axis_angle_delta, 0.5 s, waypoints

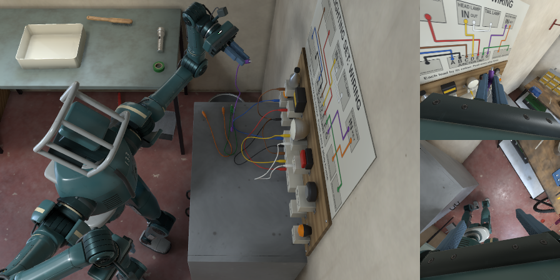R 322 -252 1340, 0 0 -100, 0 -100 0, 110. L 346 440 1495, 93 -20 -32, -22 -98 -2, 10. Base. Camera 671 -365 2421, -26 46 -85, 88 47 -1

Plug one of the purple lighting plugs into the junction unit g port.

right position: 0.0 0.0 0.0
left position: 7.1 -15.6 -2.7; rotation: 0.12 0.94 -0.32 2.0; gripper: 0.0
base: 0.0 0.0 0.0
